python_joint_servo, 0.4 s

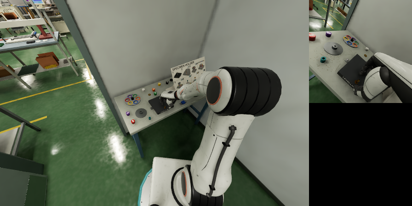R joints -1 17 121 60 34 -111, 593 130 43, 3 4 -100, 70 72 5, 23, tips 21 35 177, 21 98 179, 9 62 104, -14 58 93, -31 56 83. Torso joints 518. Base. Head 6 48. Camera 20 164 722, 66 7 -75, 10 -100 0
arm.servo_j([-0.021, 0.299, 2.107, 1.048, 0.588, -1.945])
arm.gripper.move(0.023)
arm.move_thumb(0.021, 0.035, 0.177)
arm.move_index(0.021, 0.098, 0.179)
arm.move_middle(0.009, 0.062, 0.104)
arm.move_ring(-0.014, 0.058, 0.093)
arm.move_little(-0.031, 0.056, 0.083)
torso.move(0.518)
base.move(0.000, 0.000, 0.000)
head.move(0.099, 0.846)

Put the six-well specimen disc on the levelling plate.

arm.servo_j([-0.038, 0.246, 2.100, 0.921, 0.663, -1.894])
arm.move_index(0.021, 0.097, 0.178)
arm.move_middle(0.009, 0.062, 0.105)
arm.move_little(-0.030, 0.055, 0.084)
